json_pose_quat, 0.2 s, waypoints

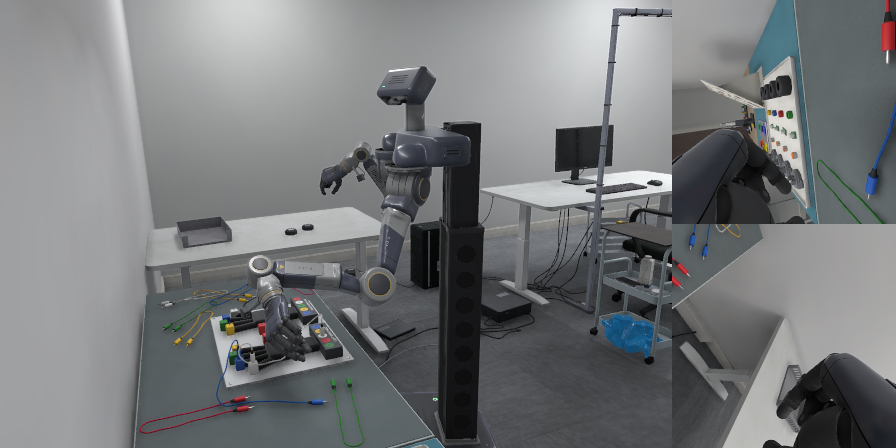R 327 -447 1070, 18 -60 -78, 96 28 0, 11, tips 15 28 124, 15 65 125, 6 44 74, -10 40 66, -21 39 59. L 367 545 885, -74 20 -64, -27 -96 0, 12, tips 15 -28 124, 15 -66 126, 7 -43 74, -10 -40 66, -21 -39 60. Base. Camera 254 1559 1451, 2 -97 -25, -100 -1 -4
{"right": {"position": [0.327, -0.447, 1.070], "rotation": [0.266, 0.565, 0.756, -0.197], "gripper": 0.011, "thumb": [0.015, 0.028, 0.124], "index": [0.015, 0.065, 0.125], "middle": [0.006, 0.044, 0.074], "ring": [-0.010, 0.040, 0.066], "little": [-0.021, 0.039, 0.059]}, "left": {"position": [0.367, 0.545, 0.885], "rotation": [0.056, -0.898, 0.123, 0.419], "gripper": 0.012, "thumb": [0.015, -0.028, 0.124], "index": [0.015, -0.066, 0.126], "middle": [0.007, -0.043, 0.074], "ring": [-0.010, -0.040, 0.066], "little": [-0.021, -0.039, 0.060]}, "base": [0.000, 0.000, 0.000]}

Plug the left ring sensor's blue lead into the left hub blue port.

{"right": {"position": [0.322, -0.446, 1.075], "rotation": [0.276, 0.554, 0.759, -0.202]}, "left": {"position": [0.371, 0.554, 0.861], "rotation": [0.029, -0.901, 0.054, 0.429], "thumb": [0.014, -0.028, 0.125], "index": [0.015, -0.066, 0.125], "middle": [0.006, -0.044, 0.074], "ring": [-0.010, -0.040, 0.065]}}
